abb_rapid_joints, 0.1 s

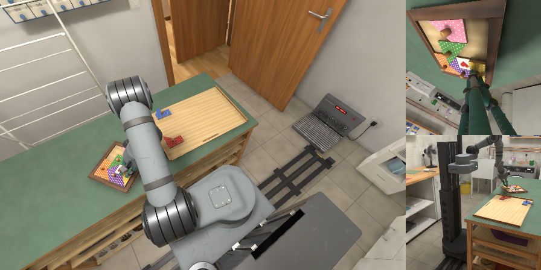R joints -77 89 56 120 79 41 -97, 444 258 58, 16 56 -81, -20 -79 -59, 17. Torso joints 860. Base. Camera -2 130 840, 45 -30 -84, -56 -83 0
MoveAbsJ [-77.3,88.9,56.3,120.5,79.4,41.5,-97.1], vmax, fine, tool0;
g_MoveTo 16.9;
Set_torso [860.1];
Set_base [0.0,0.0,0.0];

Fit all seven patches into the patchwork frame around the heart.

MoveAbsJ [-78.0,89.5,57.3,119.8,80.4,41.4,-98.0], vmax, fine, tool0;
g_MoveTo 13.0;
Set_base [0.0,0.1,0.0];
